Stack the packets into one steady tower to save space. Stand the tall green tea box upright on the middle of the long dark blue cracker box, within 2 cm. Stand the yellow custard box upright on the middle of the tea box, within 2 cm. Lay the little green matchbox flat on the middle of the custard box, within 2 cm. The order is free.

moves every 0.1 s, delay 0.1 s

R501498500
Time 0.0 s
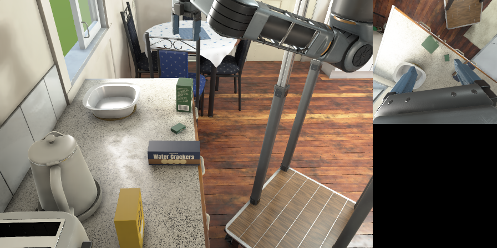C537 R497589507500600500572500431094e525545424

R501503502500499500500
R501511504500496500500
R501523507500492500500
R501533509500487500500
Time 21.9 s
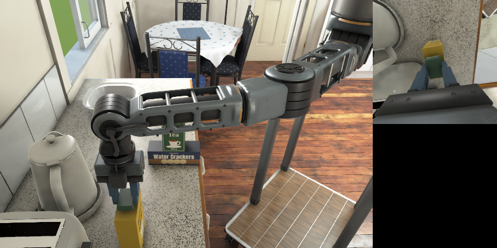C537 R463633350500600500600500503035e550571373

R500503502
R501501501
hold
hold
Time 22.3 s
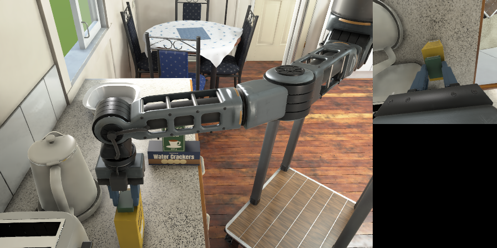C537 R463635350499600500600501503036e550572373

hold
R501499501500500500540
R501499501500500500540
R501499501500500500540
R501499501500500500540
R501499501500500500540
R500498501500500500540
R500498501500500500540
R501498501500500500540
R501498501500500500539
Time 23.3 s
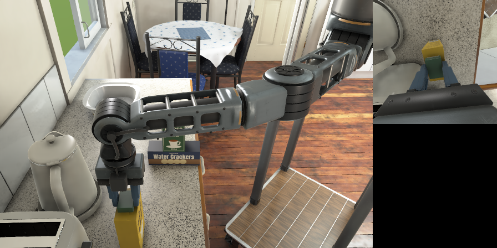C537 R463635350500600500600500503042e550572373

R501498501
hold
hold
hold
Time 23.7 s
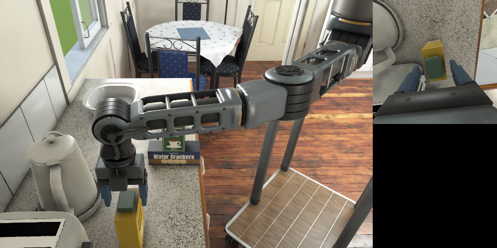C537 R463635350500600500600500503074e550572373

hold
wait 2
R501499501
R501502501
R501504501
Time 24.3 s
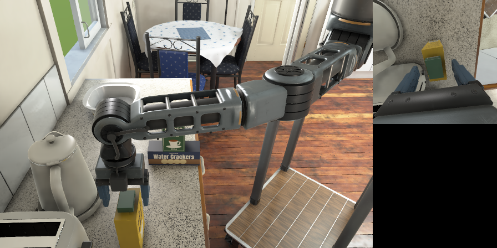C537 R463635350500600500600500503081e550572373

R501504501
R501503501
R501503501
R501504501
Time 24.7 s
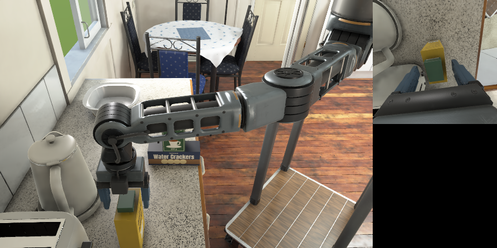C537 R463638350500600500600500503081e550574373

R501504501
R501503501
R501503501
R501504501
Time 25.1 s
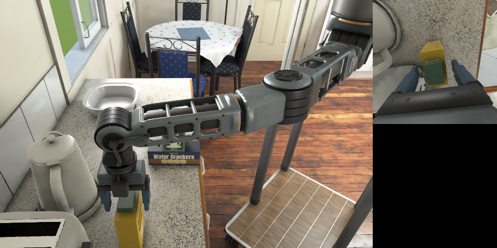C537 R463640350500600500600500503081e550575373

R501504501
R501503501
R501503501
R501504501
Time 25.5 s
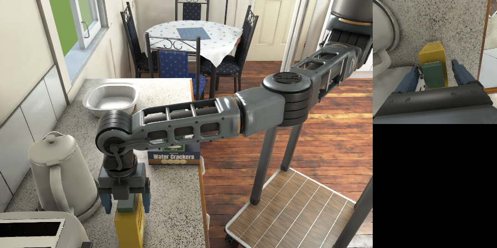C537 R463643350500600500600500503081e550576373

R501504501
R501504501
R500503501
R500503500500499500468
